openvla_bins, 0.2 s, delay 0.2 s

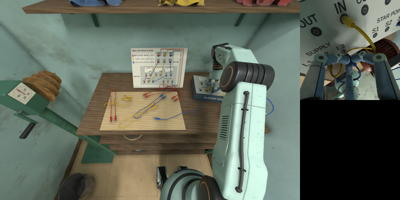R 459 -69 698, 23 85 48, 48 33 -81, 7, tips 0 -9 130, 11 5 133, -12 5 133. Base. Camera 1521, 0 -60 -80

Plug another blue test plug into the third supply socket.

126 125 130 128 128 128 0 128 128 128 128 128 128 128 128 128 128 128 128
